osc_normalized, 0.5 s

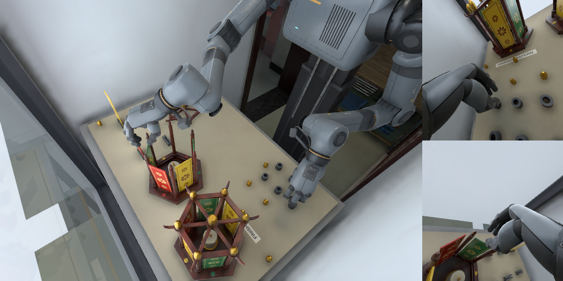R 734 -53 240, 13 -4 -99, 84 -53 13, 15, tips 16 31 123, 25 63 125, 6 63 125, -13 40 67. L 422 274 86, -1 -1 -100, -90 -43 1, 13, tips 16 -32 123, 25 -62 124, 6 -62 125, -13 -40 66. Base. Camera 827 353 748, -39 -47 -79, -80 60 4

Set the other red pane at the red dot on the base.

[-0.004, -0.516, 0.090, -0.007, 0.044, 0.502, 0.69, 0.000, 0.000, 0.000, 0.000, 0.000, 0.000, 0.000, 0.000, 0.000, 0.000, 0.000, 0.000, 0.000, 0.000, 0.000, 0.000, 0.000, 0.000, 0.72, 0.000, 0.000, 0.000, 0.000, 0.000, 0.000, 0.000, 0.000, 0.000, 0.000, 0.000, 0.000, 0.000, 0.000, 0.000]
